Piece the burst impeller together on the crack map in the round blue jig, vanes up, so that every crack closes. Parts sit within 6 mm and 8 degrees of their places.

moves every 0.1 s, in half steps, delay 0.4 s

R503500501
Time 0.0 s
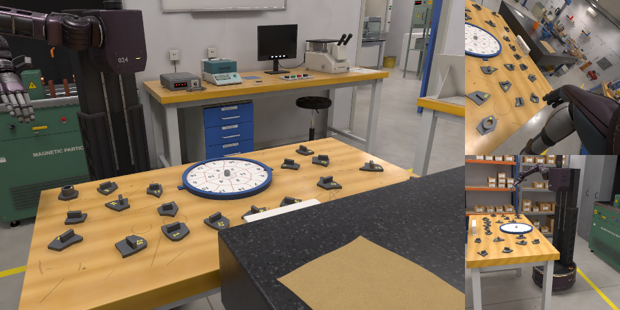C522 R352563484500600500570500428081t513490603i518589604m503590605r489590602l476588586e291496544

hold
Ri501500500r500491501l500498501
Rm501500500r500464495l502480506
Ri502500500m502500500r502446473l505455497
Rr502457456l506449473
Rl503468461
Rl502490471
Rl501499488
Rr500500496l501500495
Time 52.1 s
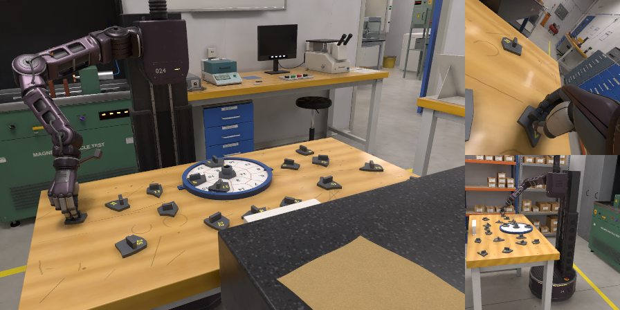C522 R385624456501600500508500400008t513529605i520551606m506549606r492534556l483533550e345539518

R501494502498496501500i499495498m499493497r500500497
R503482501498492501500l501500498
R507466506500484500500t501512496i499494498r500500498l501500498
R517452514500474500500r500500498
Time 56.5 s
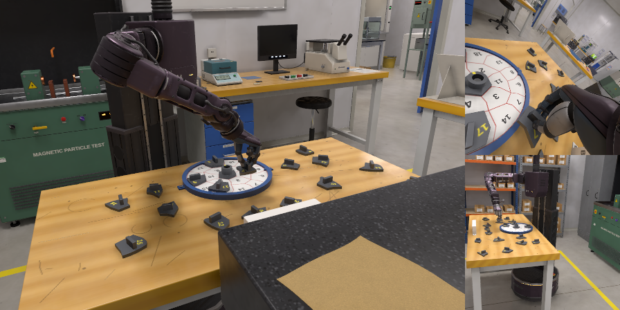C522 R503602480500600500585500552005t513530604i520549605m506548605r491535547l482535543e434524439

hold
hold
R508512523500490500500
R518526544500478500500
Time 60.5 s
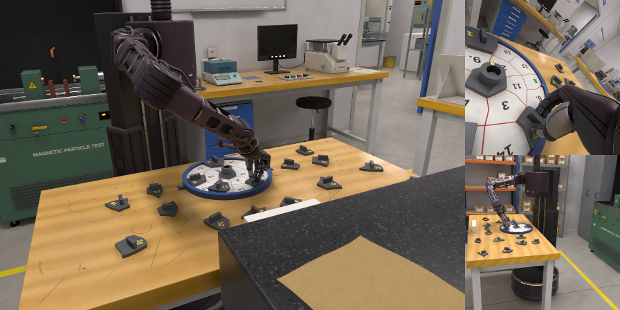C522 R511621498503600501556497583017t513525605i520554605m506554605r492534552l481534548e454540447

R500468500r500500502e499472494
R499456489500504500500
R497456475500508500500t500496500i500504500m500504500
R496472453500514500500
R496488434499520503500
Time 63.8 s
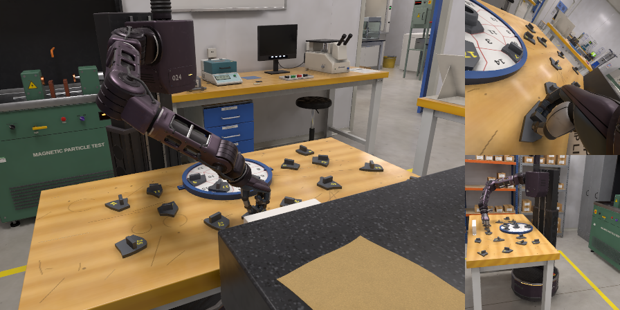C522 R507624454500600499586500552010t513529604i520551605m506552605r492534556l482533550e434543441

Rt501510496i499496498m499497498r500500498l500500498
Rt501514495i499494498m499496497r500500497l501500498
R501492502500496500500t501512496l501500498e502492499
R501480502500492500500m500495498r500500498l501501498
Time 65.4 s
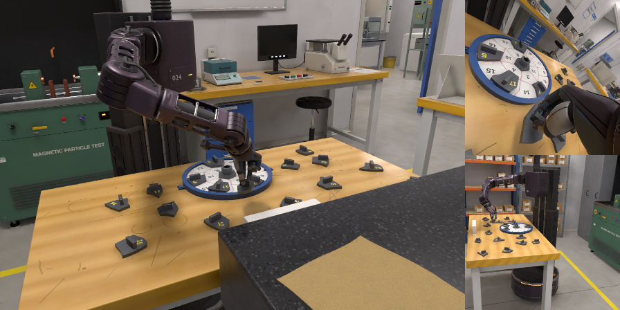C522 R499609469504600497524502597006t513531604i520549605m505549605r492534548l482534544e436537440

R468500563500426496500e541496512
R469498565500426496500e542500514
R470498564500426496500e545500517
R470500563500426496500e556486520
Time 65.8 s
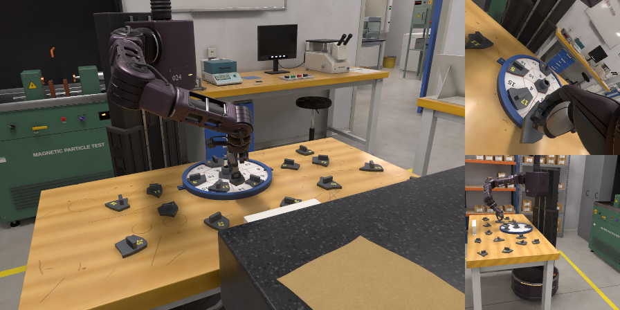C522 R494609481508600499475503597006t513531604i520549605m505549605r492535548l482535543e442538442

R472500559502430495500e557486524
R473498552503438497500e558476526
R480500542502448499500e549484524
R485506529502462499500e539490522
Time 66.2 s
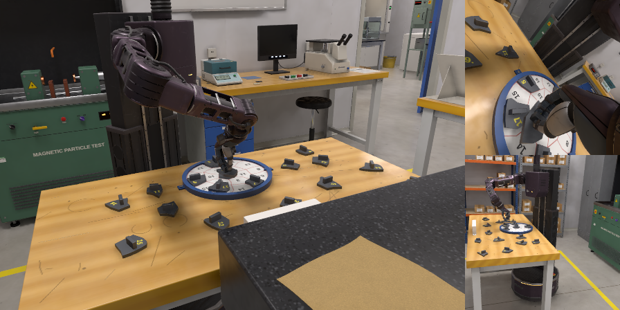C522 R488609493511599504431505572006t513531604i520549605m505549605r492535547l482535543e451537445

R491512519500476500500
R495514509500488500500
R498514505
R499512503
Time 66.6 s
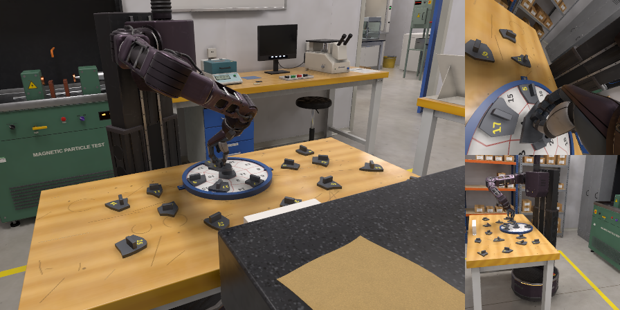C522 R483610502510599509410505543006t513531604i520549605m505549605r492535547l482535543e461534450

R500508504500500500500
hold
hold
R501500502
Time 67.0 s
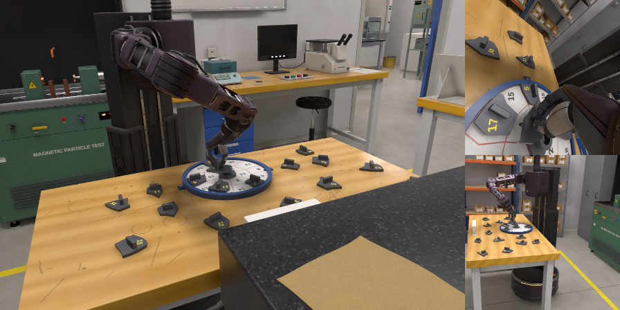C522 R483613503510599510408505538006t513531604i520549605m505549605r492535547l482535543e462535451

hold
R501502502
R500512500502504499500
R500522500503508501500
R500526500503508501500
R499524503
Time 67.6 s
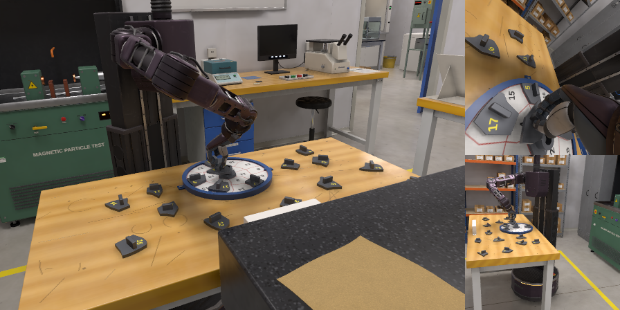C522 R483613503510599510408505538006t513531604i520549605m505549605r492535547l482535543e463536451

R501518502
R499512503
R499506498
R497502495
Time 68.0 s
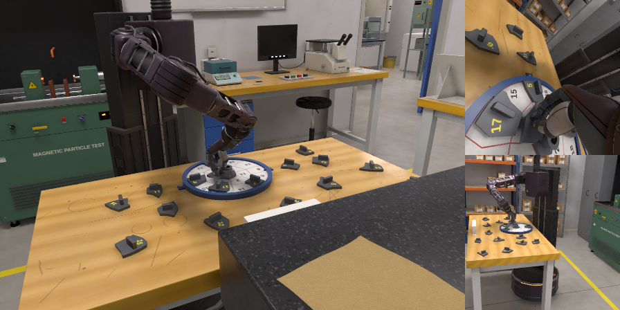C522 R483617503510599511409504542006t513531604i520549605m505549605r492535547l482535543e462538451

R500500496495500503500
R501500502490500507500
R504502505487500510500
R505504506488500512500
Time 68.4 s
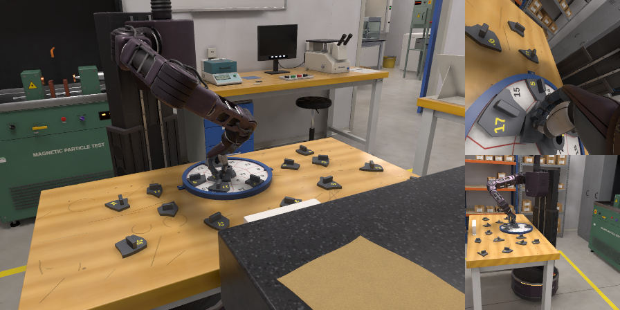C522 R483620502510599511409504542006t513531604i520549605m505549605r492535547l482535543e461540452

R503508507490500511500
R502510508493500508500t501508498i499495499m500496498
Rt500503499i500498499m500499499
Rt500499500i500501500m500501500
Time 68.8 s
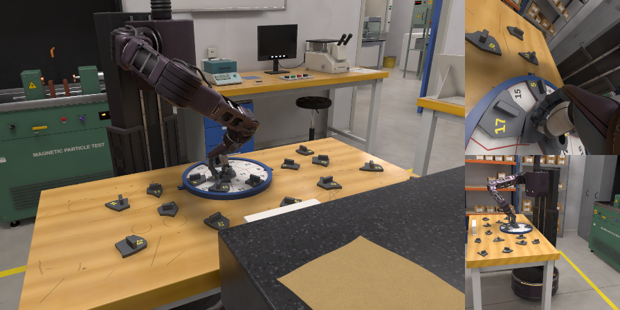C522 R483620502504600504409502541006t512531604i520549605m505549605r492535547l482535543e465541454

Rt500497500i500504500m500503500
Rt500497500i500504500m500504500
hold
Rt500498500i500502500r500500501l500500501
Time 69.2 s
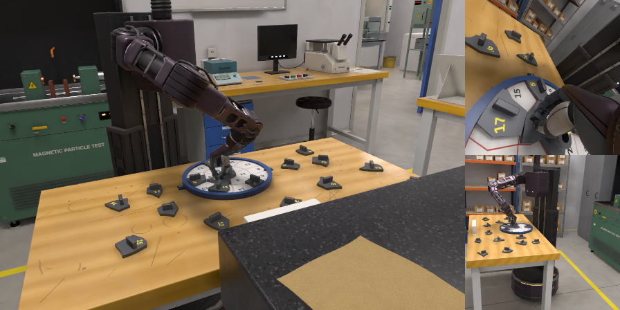C522 R483622503500600501409500542007t512530604i520549605m506550605r492535547l482535543e467542456

Rt500498500r500499504l500499503
Rr500499503
R501500502r500499505l500499504
hold
Rr500499504l500500502
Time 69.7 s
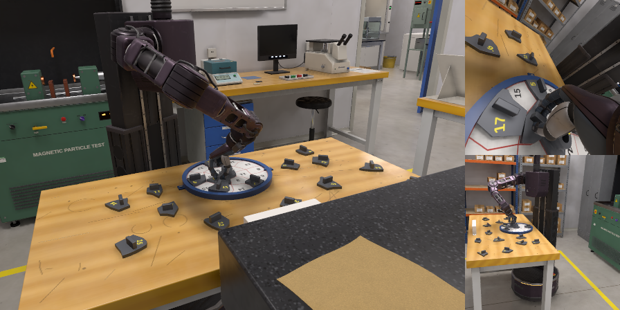C522 R483622503501600501409500541015t512526604i520553605m506554605r492535548l482535543e467542456

Rl501499502
Rl501499502
R499490503
R499476503e508474498
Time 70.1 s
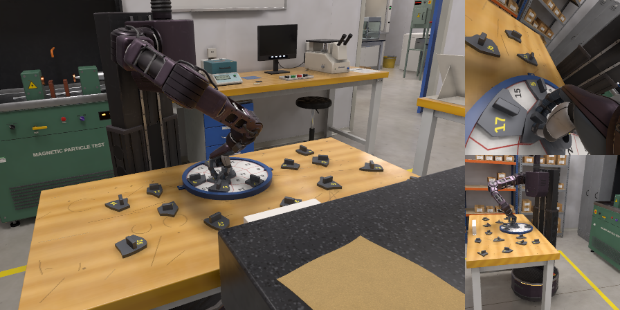C522 R483622503501600501409500541016t512525604i520554605m506554605r492534553l482533547e467542457

R499460494500502500500e507450492
R499454478500506500500e498446486
R498460453498510501500t500495500i500504500m500504500
R499476426498516501500
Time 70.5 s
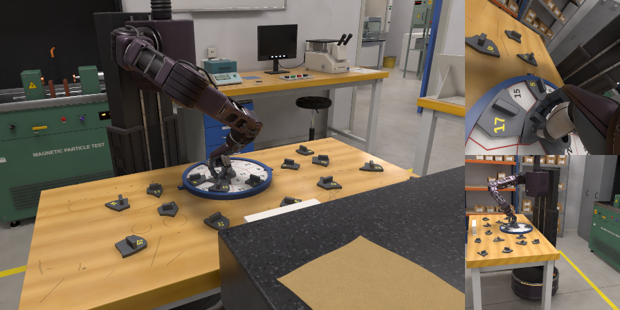C522 R483620503501600501409500541016t512525604i520554605m506554605r492533555l482533550e467540456

R498490400500520500500
R496498378500524500500
R495500366498526501500e443482467
R495500361498528501500e459478477
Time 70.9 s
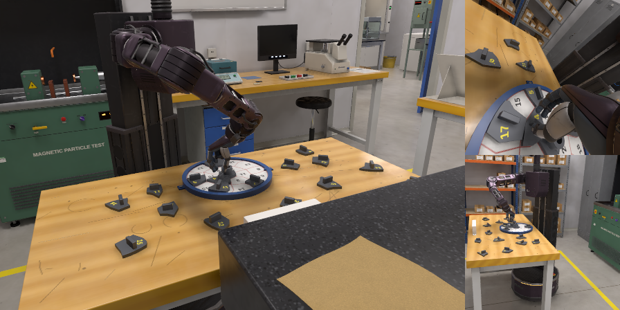C522 R483613494501600501412500547022t512522604i520556605m506557605r492533555l482533550e464532451

R497500369498526501500e471488485
R496504387498522501500
R496510411498518501500
R497512437498514501500e496514500
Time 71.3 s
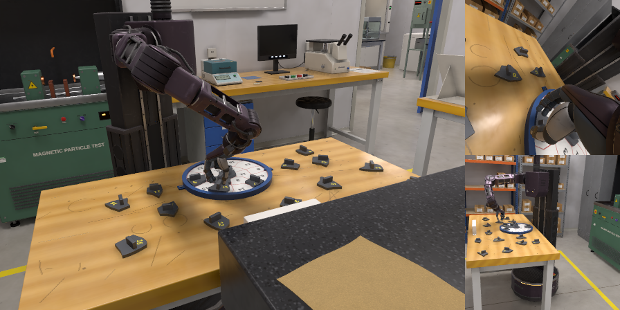C522 R482613469501600501421500562025t512521604i520558605m506558605r492533555l482533550e452529445

R498514463498510501500e503512503
R501516484e509510505
R500516496e509510505
R500514500
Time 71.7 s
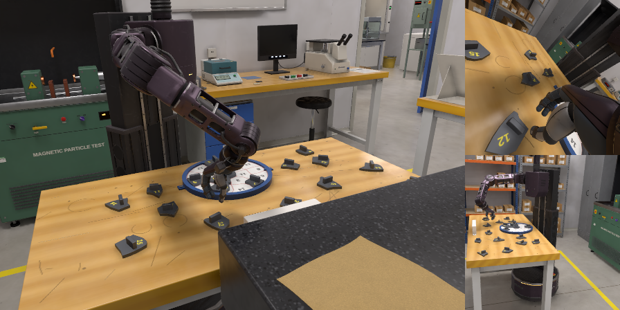C522 R481614450500600501430499572025t512521604i520558605m506558605r492533555l482533550e449531443

R499508503
hold
hold
hold
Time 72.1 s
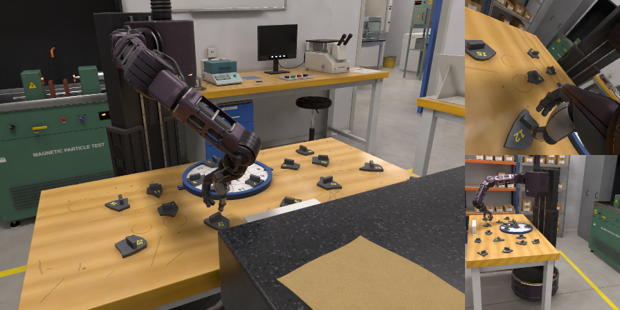C522 R481617447500600500432500573025t512521604i520558605m506558605r492533555l482533550e450532444

hold
R500510500500502500500
R498522501t501505500i499498500m500498500
R498528501i500496500m500496500
R498526501i500495500
R501520502t500504500i500495500m500496500
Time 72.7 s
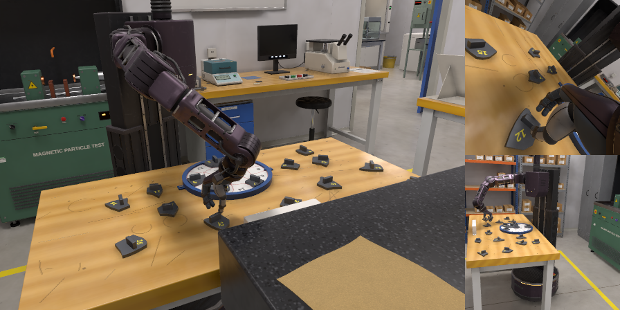C522 R481618447500600500432500573025t512521604i520558605m506558605r492533555l482533550e450533444

R501512502i500495500m500496500
Rt500503500i500495500m500496500
R499500503t500503500i500495500m500496500
Rt500504500i500494500m500496500
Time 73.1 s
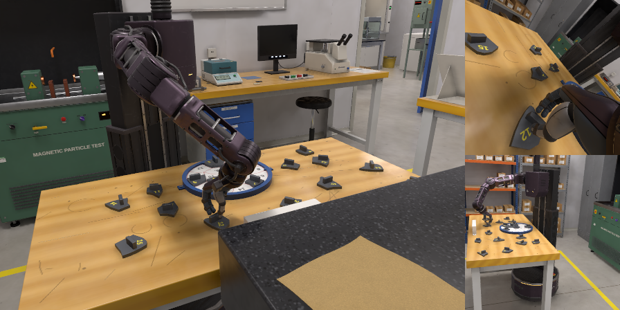C522 R481623447500600500432500574016t513525604i520553605m506554605r492533555l482533550e451538446

Rt500499500i500499500m500496500
Rt500501500i500499499m500499500
Rt500506498i499497498m499499499
Rt501512496i499495498m499498498r500500498l500500498
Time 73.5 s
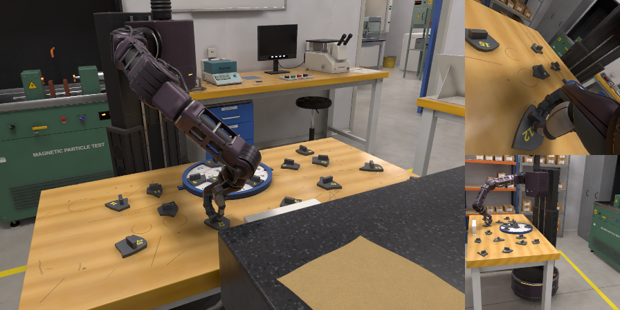C522 R481624447500600500432500573008t513528604i520548606m506550605r492533555l482533550e452538446

R499492503499504498500t501514495i498493498m499496497
R499482503499506498500t502512496m500495498r500500497
R501466511500514500500l501500498
R503452525500522500500r500500498
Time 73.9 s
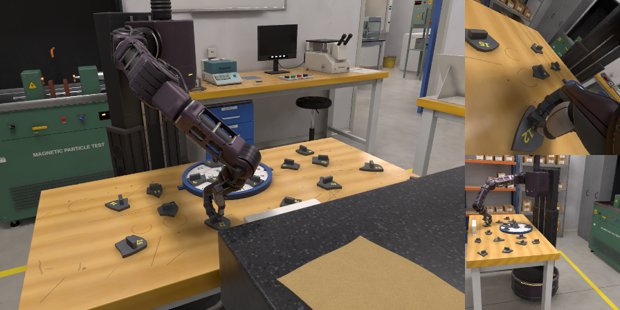C522 R481624447500600500432500573007t513528604i520547605m505549605r492533555l482533550e452538446

R509444549500532500500r500500498l501500498e475454483
R513442576500540500500e473452484
R517444602500546500500r499500498l500500498e472454487
R520446623501550502500e468470488
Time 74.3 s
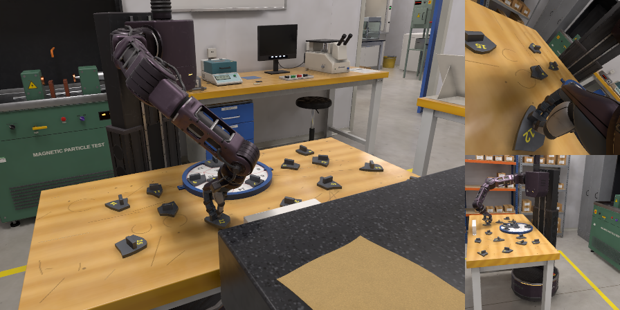C522 R481620448500600500437500578006t513529604i520547606m505548605r492533552l483533547e448534444

R520450634501552502500r500501498e472494491
R525458639502552499500
R523470635502550499500
R522484629502546499500t501511497r499501499l500501499
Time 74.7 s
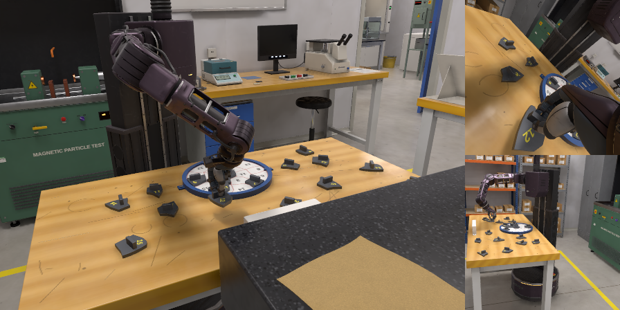C522 R484610463501600499460501592006t513529604i520547606m505548605r492533550l483533545e443526441

R518494611502538499500e541482512
R514498586502528499500
R510498555502518499500
R505498529r500501499l500501499
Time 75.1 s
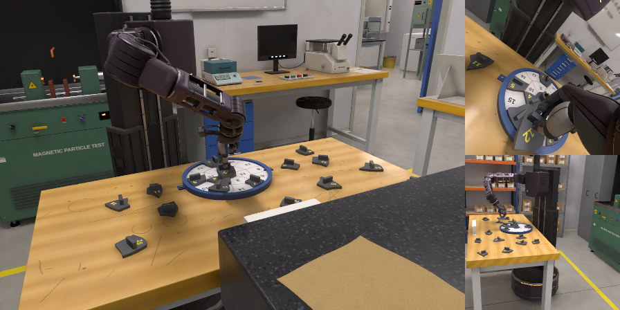C522 R488603486500600499489501599006t513529604i520547606m505548605r492534549l483533544e442525441

hold
R499500503
hold
hold
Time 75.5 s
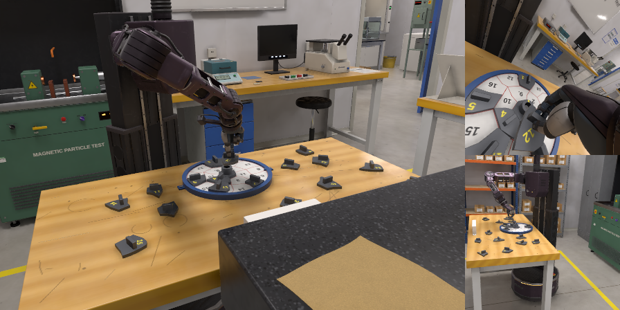C522 R491602503500600500509500600006t512529604i520547606m505548605r491535548l482534544e450522443

hold
B496499496
B484497484
B467495468
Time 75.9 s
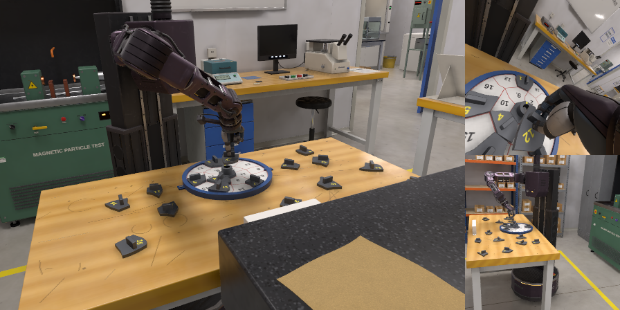C522 R491602504500600500511500599006t512529604i520547606m505548605r491535547l482535543e450522444

B454493456
B450492452
B454492456
B466494467
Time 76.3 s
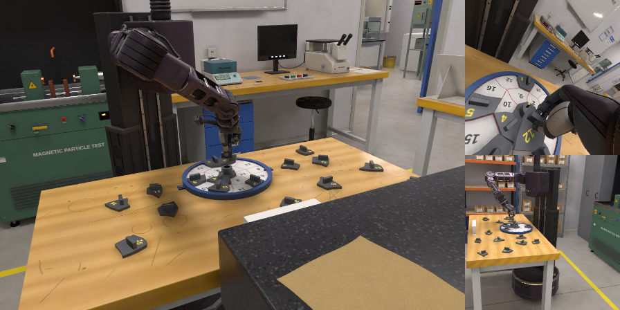C522 R484603503499600501515499599006t512529604i520547606m505548605r491535547l482535543e439522446

B483497483
hold
hold
hold
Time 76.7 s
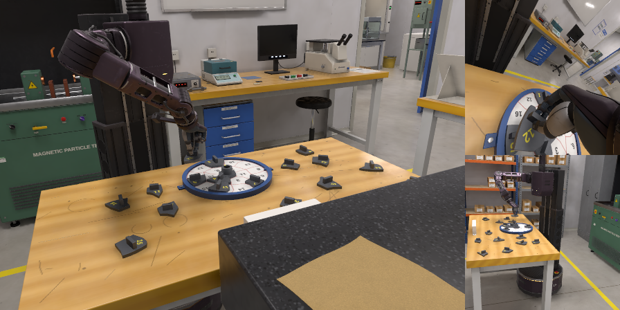C522 R458602508501600500527500596006t512529604i520547606m505548605r491535547l482535543e409522455

hold
hold
hold
hold
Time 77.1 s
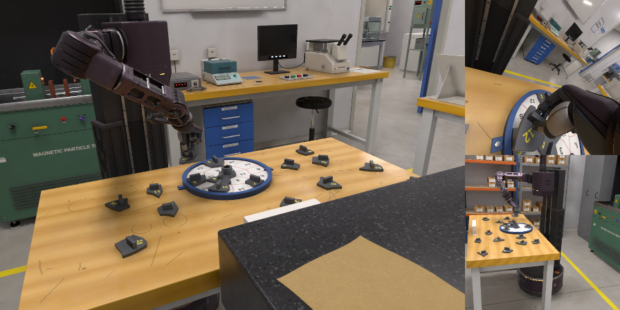C522 R459602507500600501528500596006t512529604i520547606m505548605r491535547l482535543e407522455

R507508519502506504500e512510501
R513516538503514505500
R521526563504524509500
R526530576505532511500
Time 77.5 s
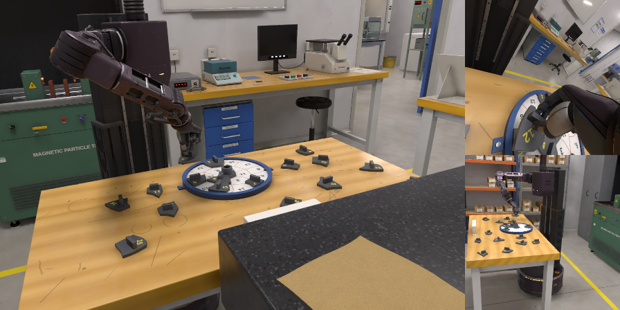C522 R458602507500600500528500596006t512529604i520547606m505548605r491535547l482535543e407522455

R527526582508534512500
R526516576509534509500
R519510560508528507500e556500529
R513508542505522506500e429636471
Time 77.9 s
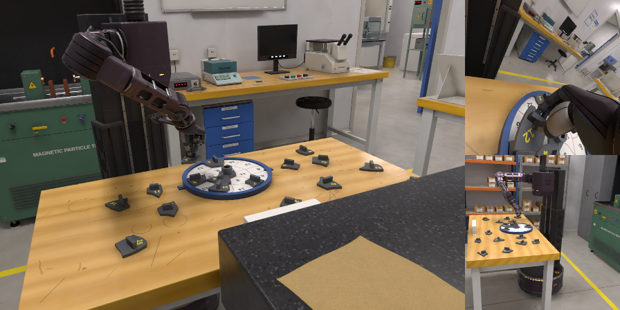C522 R461606515496600503538499592006t512529604i520547606m505548605r491535547l482535543e413523457

R508514518
R499516498500508500500
R502514504
R505512506500502500500
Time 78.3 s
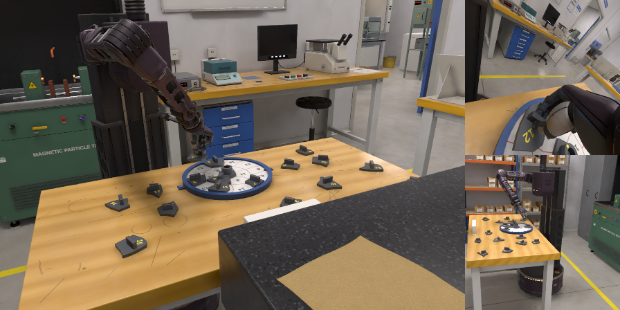C522 R466610531490599510557497582006t512529604i519547606m505548605r491535547l482535543e427527463

hold
hold
hold
hold
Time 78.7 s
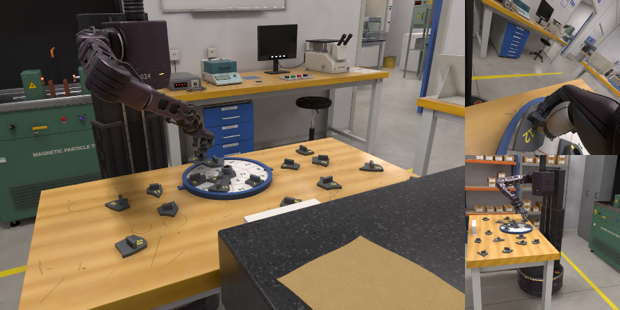C522 R466613531490599510560497580006t512529604i519547606m505548605r491535547l482535543e421538462

hold
R503512501500510504500
R506524499502516508500
R506528499503514507500
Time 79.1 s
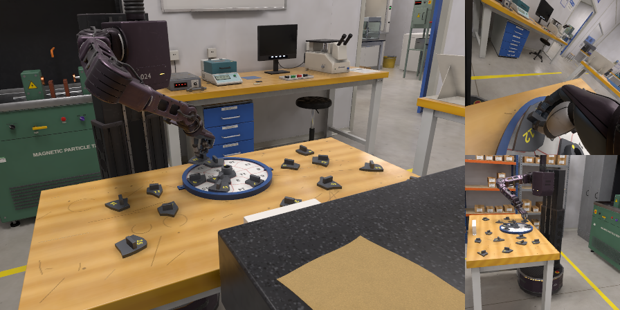C522 R466613531491599510560497580006t512529604i519547606m505548605r491535547l482535543e421538462

R505524502
R501518502500502500500
R501514502
hold
R503502503
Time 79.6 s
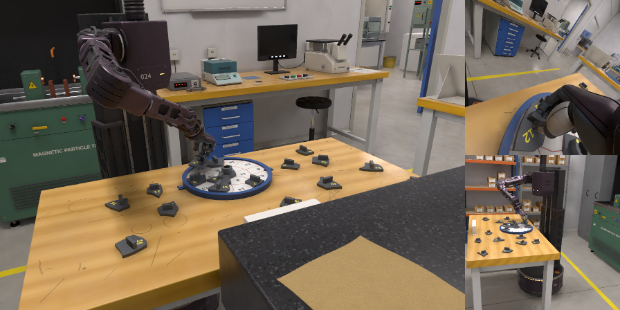C522 R467617531488598513566499575006t512529604i519547606m505548605r491535547l482535543e421542463

R503500505497500497500
R501502506492500493500
R496504506489500490500t501512496i500494498r500501500l500501500
R496504506488500488500
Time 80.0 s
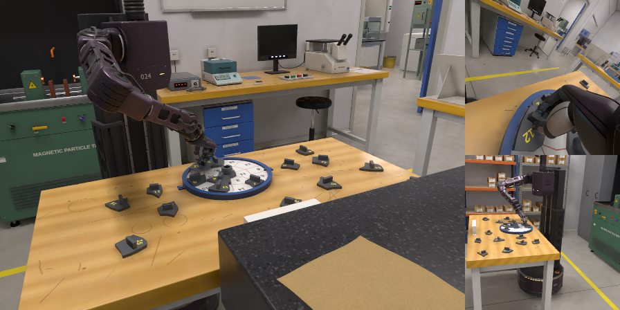C522 R467619531488598513567499575006t512529604i519547606m505548605r491535547l482535543e421544463

R496506506489500490500
R496508506492500493500t501509497i499496499m500496498
R498506505496500495500t500503499i499499499m500499499
Rt500499500i499501500m500501500
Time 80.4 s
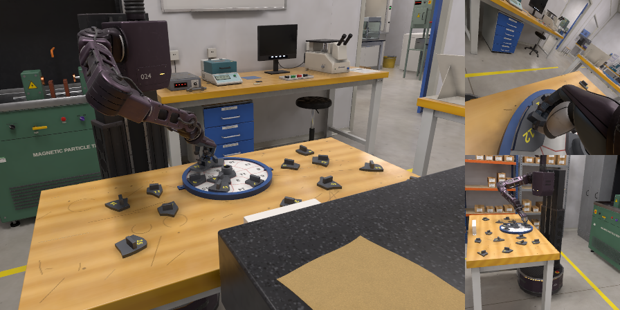C522 R467620531492599508566499575006t512529604i520547606m505548605r492536547l482535543e418548463

Rt500497500i500503500m500503500
Rt500495500i500505500m500505500
hold
Rt500498500i500505500r500500501l500498502
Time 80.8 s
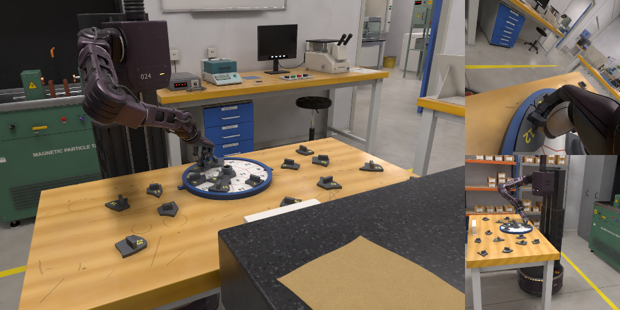C522 R466621532497600503567500575007t512528604i521547605m506549605r492536547l482535543e416551464

Rr500497503l500499502
Rt501501500r500499503l501498504
Rr500499505
Rl501498503
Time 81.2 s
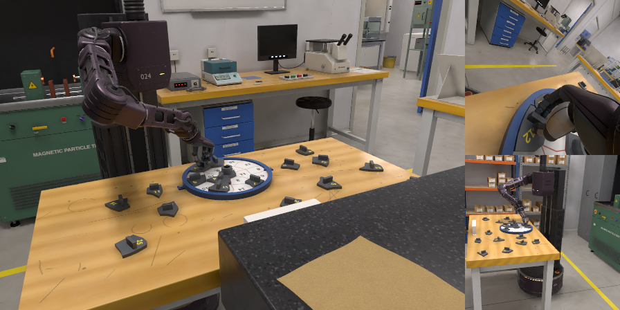C522 R466621532497600503566500575016t512524605i520552605m506554605r492536547l482535543e416551464

R499500503r500499504
Rl500500501
Rr500500502l500500501
R501492502l500500501
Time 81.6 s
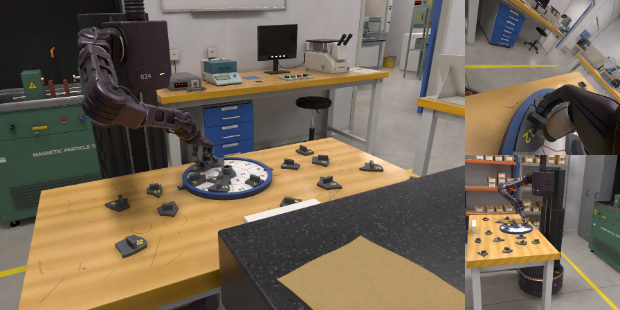C522 R466621532497600503566500575017t512524604i520554606m506554605r492534551l482533546e416551464

R501476502l500500501
R496460495500502500500
R484454485500504500500l500501501
R468464469500508500500t500496500i499504500m500504500e454466473
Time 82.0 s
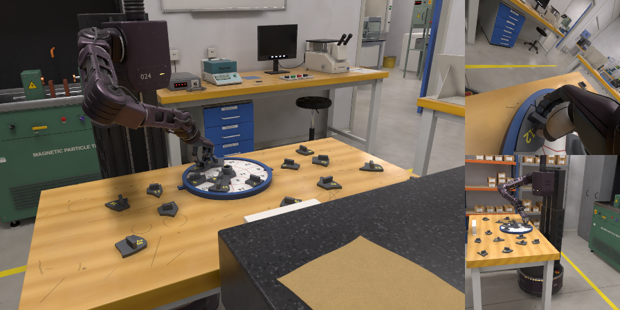C522 R466621532497600503566500575017t513525604i520555606m506554605r492534555l482532548e416551464

R450482450498512501500
R433494432497514499500
R419500416499518498500i500501500
R411500409499520498500
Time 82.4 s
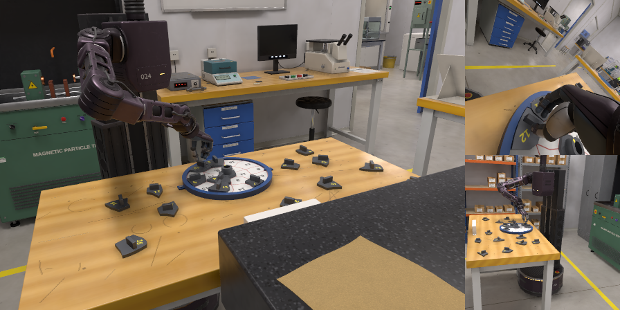C522 R464614530498600503568499574017t513525604i520555606m506554605r492534555l482533550e411546460

R408500406498520501500
R408500406498520501500e363454513
R410500405498520501500e355466530
R410502405497520499500e355480548
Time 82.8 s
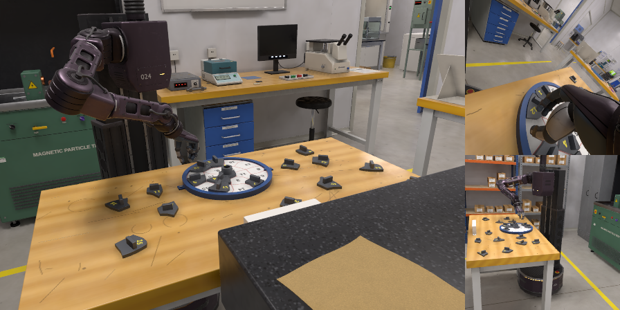C522 R451613515499600503575499566024t512521604i520558606m506558605r492534555l482533550e388540456

R408502406497520499500e368480557
R411502409497518499500
R424504421498516501500
R442510437498514501500
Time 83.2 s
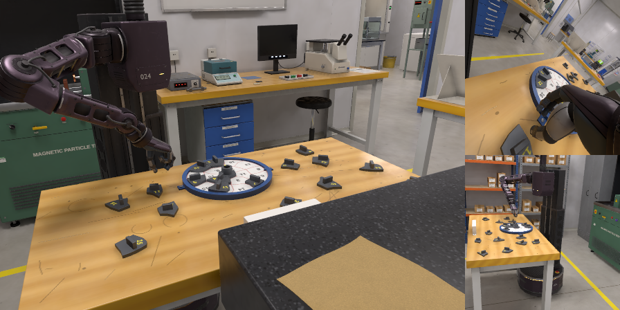C522 R433613497499600502584499555025t513521604i520558606m506558605r492534555l482533550e360533461

R459514455498510501500
R477516473498506501500
R488516488
R496516495500502500500
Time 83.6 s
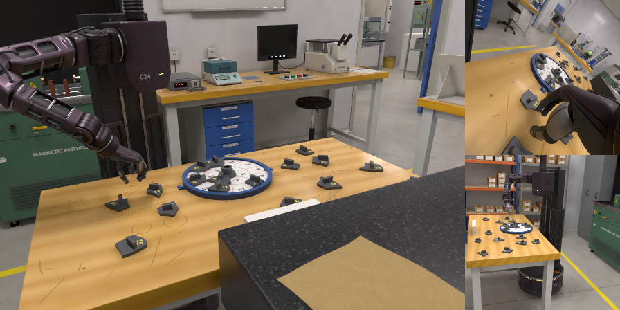C522 R418613481500600501589499545025t513521604i520558606m506558605r492534555l482533550e345530468

R500514500
R501510502
hold
hold
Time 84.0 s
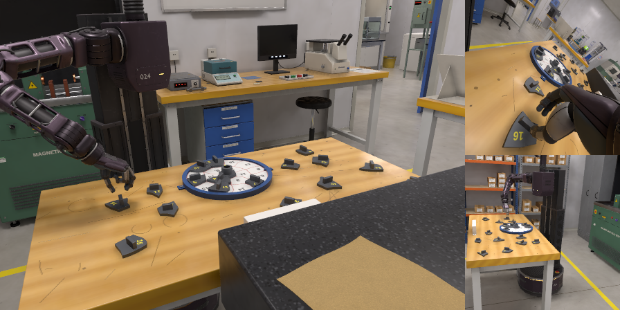C522 R411617475500600500591500541025t513521604i520558606m506558605r492534555l482533550e342530471

hold
hold
R503498501
R504498500
